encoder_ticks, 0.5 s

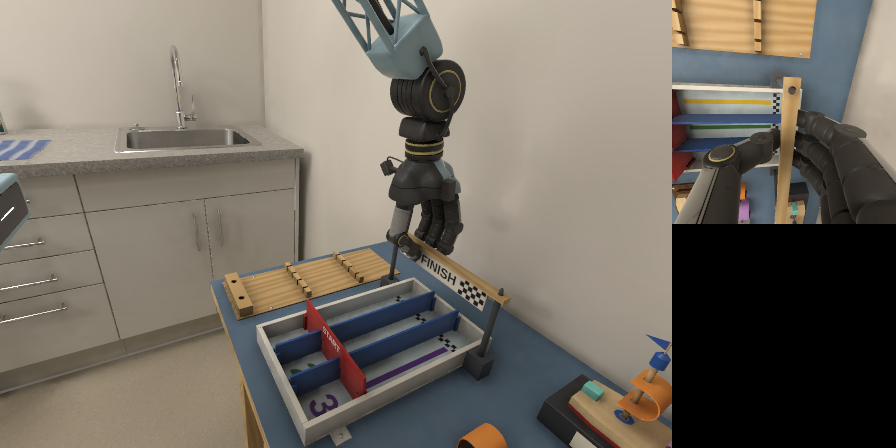R joints 8 39 4 96 -5 36 -5, 802 -60 924, 15 -2 -99, 99 7 15, 1, tips 0 -12 173, 30 12 177, 0 12 177, -30 13 177. Torso joints 497. Camera 413 -474 1217, 41 81 -42, 90 -43 6
2133,2495,2094,3143,1994,2457,1992,1,0,-12,173,30,12,177,0,12,177,-30,13,177,497

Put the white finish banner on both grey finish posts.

2135,2495,2095,3143,1995,2458,1991,21,0,-25,175,30,22,177,0,23,177,-30,22,177,497
